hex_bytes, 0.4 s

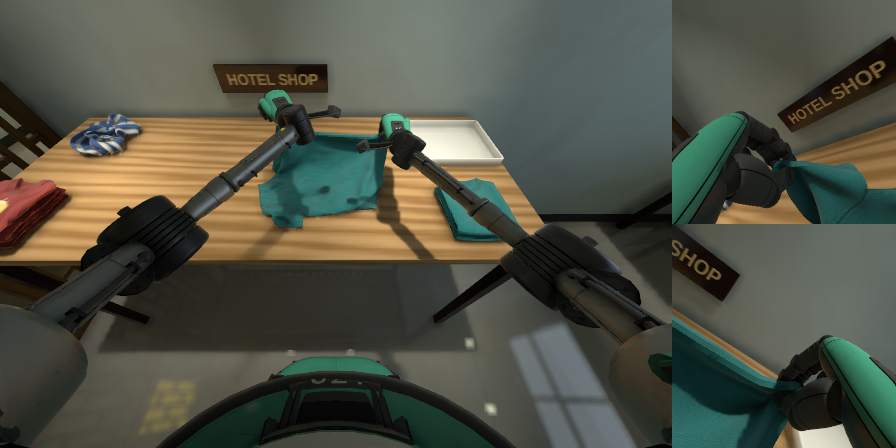R 146 403 640, -3 79 61, 1 -61 79, 0, tips 14 47 121, 20 58 126, 4 56 124, -13 52 122, -27 54 109. L -162 342 640, -30 77 56, 37 63 -68, 0, tips 16 -46 121, 23 -59 125, 4 -57 124, -13 -53 122, -27 -55 109. Base. Head 0 48. Camera 1323, 0 80 60, 100 0 0

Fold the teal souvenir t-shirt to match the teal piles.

77682092E7F07CC7E6FFF8008008008008008008008008008008008008008008008E08348EE800800800FFF800800800800800800800800800800800800800800800800800800800800
